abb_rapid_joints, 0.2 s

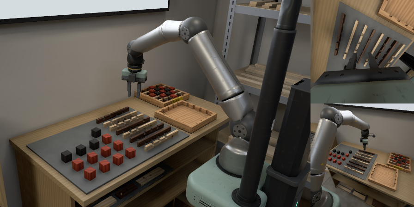R joints -3 37 -10 82 7 62 53, 628 -33 969, -1 0 -100, -87 -49 1, 33. Torso joints 499. Camera -338 930 1530, 60 -69 -40, -74 -67 6
MoveAbsJ [-3.3,36.9,-9.9,82.1,6.6,62.0,52.9], vmax, fine, tool0;
g_MoveTo 33.0;
Set_torso [499.1];

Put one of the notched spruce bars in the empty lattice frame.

MoveAbsJ [-5.4,39.1,-11.5,81.9,8.3,59.8,61.4], vmax, fine, tool0;
